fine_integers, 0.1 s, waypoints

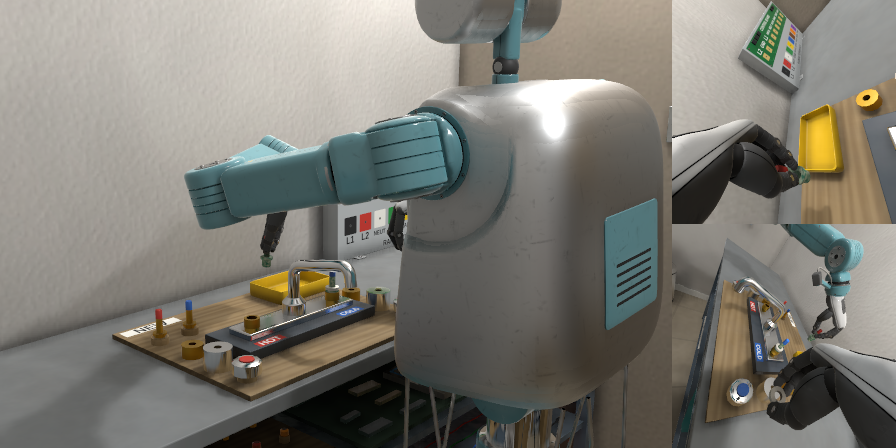R 347 -198 137, 0 0 -100, 70 72 -1, 18, tips 15 30 124, 24 64 125, 6 63 125. L 573 -22 137, 21 13 -97, -62 79 -3, 2, tips 16 -38 124, 24 -54 125, 6 -57 125. Base. Camera -545 1053 546, 64 -73 -23, -75 -66 0
34683,-19832,13651,-11830,-29092,78,1849,1511,3036,12405,2400,6450,12503,589,6319,12479,57310,-2184,13727,-9524,27367,719,226,1559,-3796,12427,2420,-5375,12546,628,-5668,12477,0,0,0

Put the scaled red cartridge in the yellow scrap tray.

34684,-19815,13713,-11824,-29090,54,328,1527,3651,12243,2355,6136,12417,586,6058,12374,60508,-6154,12324,-10277,27162,649,0,1644,-4807,12112,2270,-4880,12355,589,-5191,12296,3,-18,0
